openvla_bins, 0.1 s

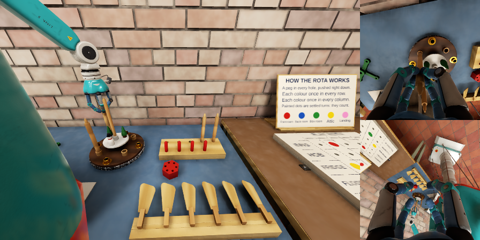R 368 -8 -174, -20 63 75, -96 2 -28, 40, tips 0 -26 123, 27 0 123, 0 27 123, -27 0 123. L -335 -47 522, 0 88 47, 79 -29 54, 10, tips 0 10 123, 10 0 123, 0 -13 123, -13 0 123. Base. Head 46 28. Camera 1168, 0 -88 -47

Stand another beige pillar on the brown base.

128 128 128 128 128 128 81 128 128 128 128 128 128 128 128 128 128 128 128 128 128 128 128 128 128 0 128 128 128 128 128 128 128 128 128 128 128 128 128 128 128 128 128
